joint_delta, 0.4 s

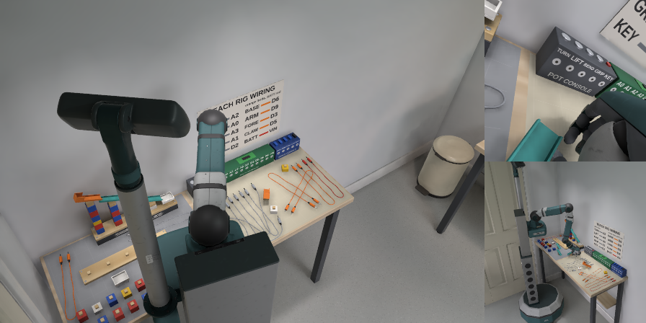R joints 19 72 122 -51 3, 448 -112 10, 2 2 -100, 94 -35 1, 10, tips 18 29 106, 18 65 108, 6 43 74. Torso joints 796. Base. Camera -613 160 1449, 66 -24 -71, -34 -94 1

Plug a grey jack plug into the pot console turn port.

R493527476500478493t500505500i501495500m500500499 B500500500
